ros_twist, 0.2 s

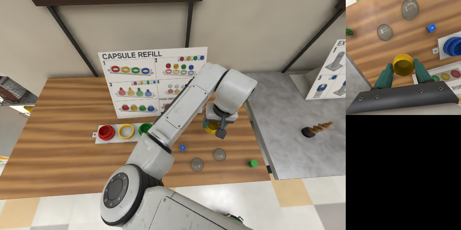R 675 -32 112, 0 0 -100, 34 94 0, 55. Base. Head -15 62. Camera 504 178 608, 45 -12 -88, -26 -97 0

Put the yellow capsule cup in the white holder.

twist: {linear: {x: 0.062, y: 0.215, z: -0.001}, angular: {x: -0.02, y: 0.00, z: 0.68}}
gripper: {position: 0.048}
cmd_vel: {linear: {x: 0.000, y: 0.000}, angular: {z: 0.00}}
head: {pan: 0.00, tilt: 0.00}
